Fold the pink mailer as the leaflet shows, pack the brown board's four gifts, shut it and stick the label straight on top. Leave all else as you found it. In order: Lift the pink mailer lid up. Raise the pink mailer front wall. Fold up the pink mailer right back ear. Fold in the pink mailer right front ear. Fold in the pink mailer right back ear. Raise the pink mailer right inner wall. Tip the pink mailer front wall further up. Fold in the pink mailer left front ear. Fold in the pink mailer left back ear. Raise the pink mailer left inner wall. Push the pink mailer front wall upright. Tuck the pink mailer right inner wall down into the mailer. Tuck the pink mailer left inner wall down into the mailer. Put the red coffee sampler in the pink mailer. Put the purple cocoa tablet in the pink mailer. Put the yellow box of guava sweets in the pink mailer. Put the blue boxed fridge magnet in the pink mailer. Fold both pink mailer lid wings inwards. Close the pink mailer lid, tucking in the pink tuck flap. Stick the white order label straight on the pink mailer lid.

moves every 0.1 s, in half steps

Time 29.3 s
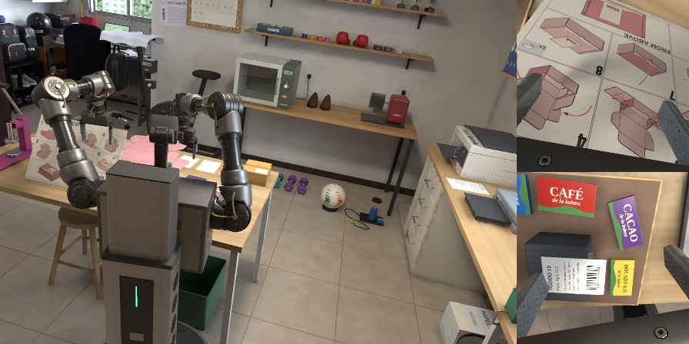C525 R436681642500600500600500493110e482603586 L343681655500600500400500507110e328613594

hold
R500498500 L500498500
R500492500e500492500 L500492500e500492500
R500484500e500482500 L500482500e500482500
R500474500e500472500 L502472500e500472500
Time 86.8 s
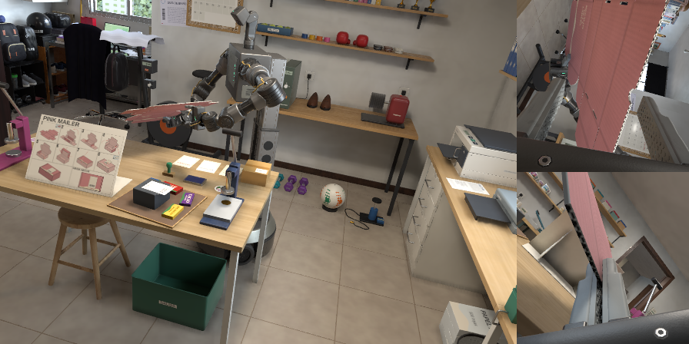C525 R378699824489460409465416542002e420681925 L427660727436515575490401512070e526608677

hold
hold
L502500500
hold
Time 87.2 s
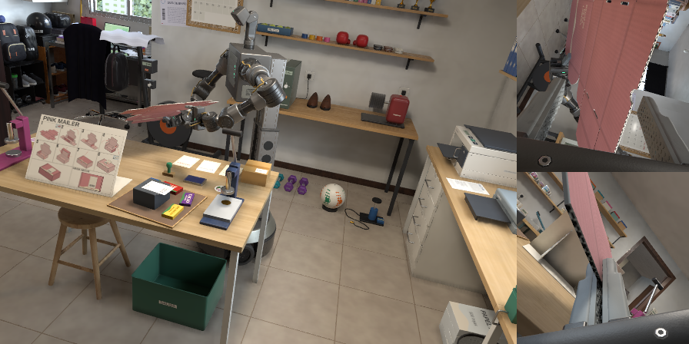C525 R378699824488460409465416542002e420681925 L428660727436515575490401512070e526608677

L502500500
R502498502
hold
hold
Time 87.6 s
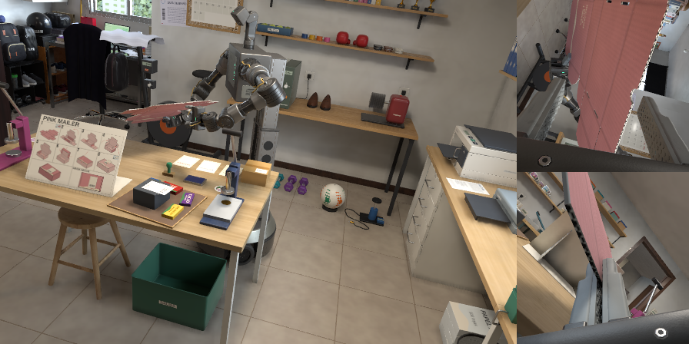C525 R378699824488460409465416542002e420681925 L428660726436515575490401512070e526608677

hold
L491478511491500493480
L483454520484500486500
L479442525478500483500
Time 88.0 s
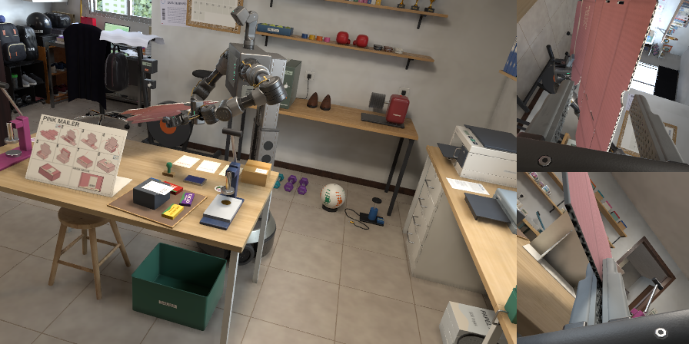C525 R378699824488460409465416542002e420681925 L425655729437525574484403519050e527605678

L477446527477500481500
L474464532477500481500
L466484537480500483486
L463508541486500488500
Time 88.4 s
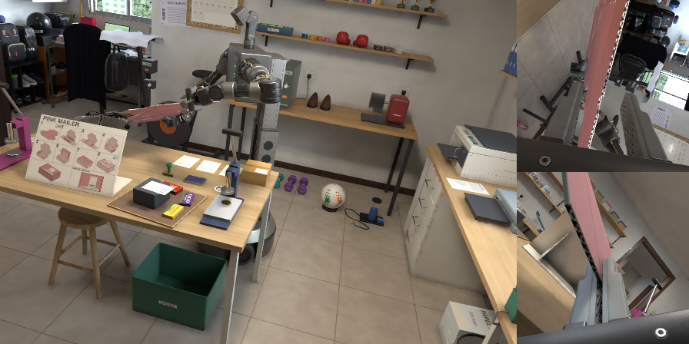C525 R378699824488460409465416542002e420681925 L419649736442543569472410533036e524606677

L463520543495500495488
L471524538
L478518529
L488510518
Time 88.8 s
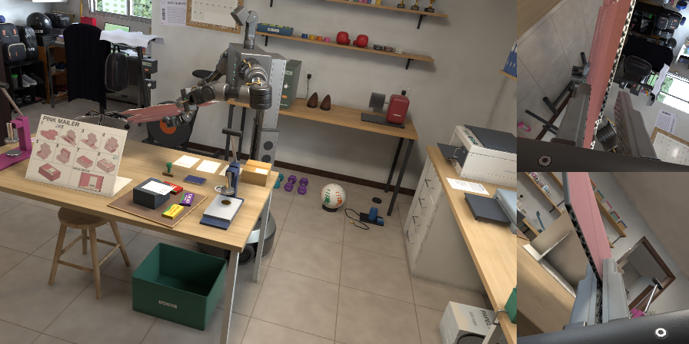C525 R378699824488460409465416542002e420681925 L413653743442544569471410534024e515613676

hold
hold
L500500500498500500476
L500500500
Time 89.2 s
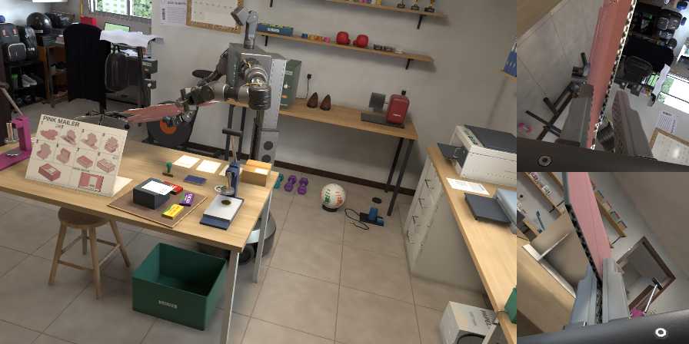C525 R378699824488460409465416542002e420681925 L413653743442545568471411534013e514614675

hold
hold
hold
hold
L500498500507500505500
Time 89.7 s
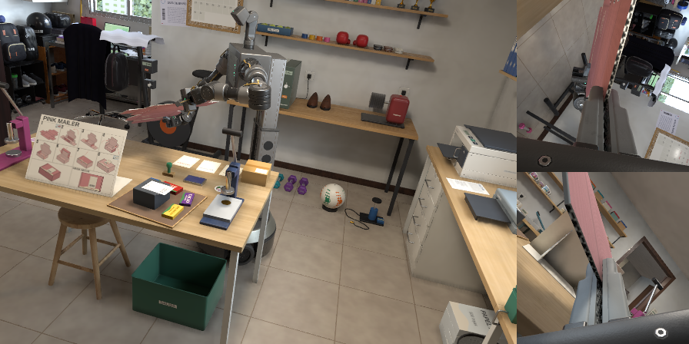C525 R378699824488460409465416542002e420681925 L413653743442545568471410534003e514614675

L500498502511500509500
R500500500498500500500 L498496502513500510500
R500500500498500500540 L498496502511500511500
R500500500500500500540 L498496500509500507500
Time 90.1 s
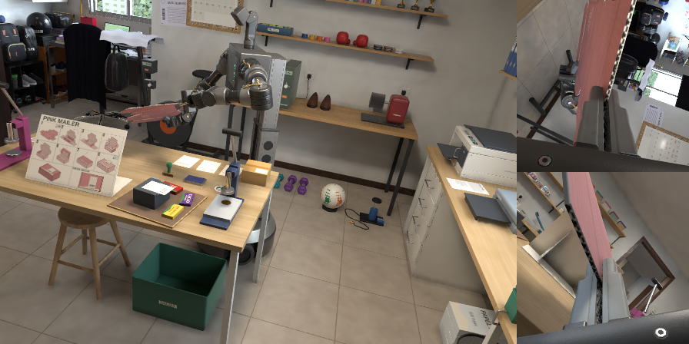C525 R378699824488459409464417542002e420681925 L413653743439535571477406527003e515614676

R500500500500500500540 L500498500
R500498500500500500540
R500500500500500500538
hold
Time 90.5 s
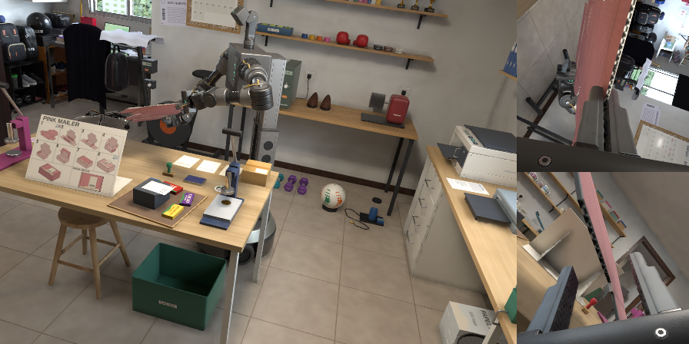C525 R378699824488460409464416542058e420681925 L413653743439534572478406526003e516614676

hold
hold
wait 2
R490504532504504497520 L484506518500498502500
R478508565507506495500 L466512537502494502500e459524497
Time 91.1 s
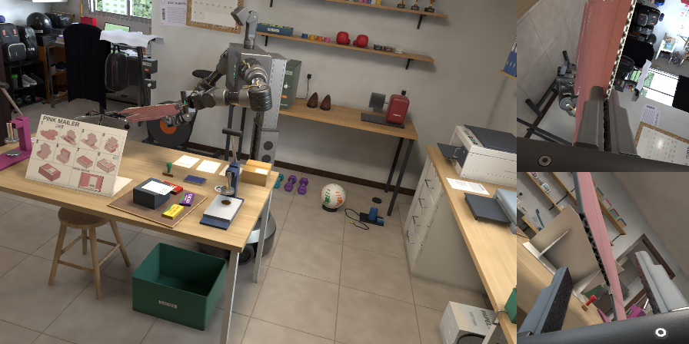C525 R377700828486461409464416541066e420681927 L411654745438534571478406526003e514615676

R465510585509508495500 L453516555502490502500
R455508587510508497500 L446516562503490504500
R448504577510506497500 L440522568502490502500
R440496564510504497500 L435524573504488501500
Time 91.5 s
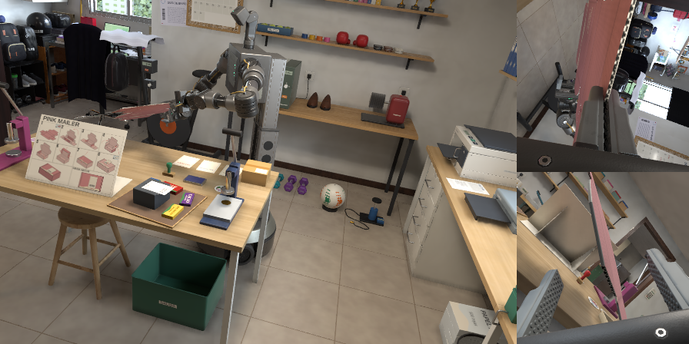C525 R367701845481468407463415537080e421676938 L399658759432533566477405523003e500624676

R432490553510504497500 L430524578504488503500
R426490550512504496500 L428526580504488503500
R428490548512504496500 L426524582504486501500
R428488548512504498500 L428524584504486501500
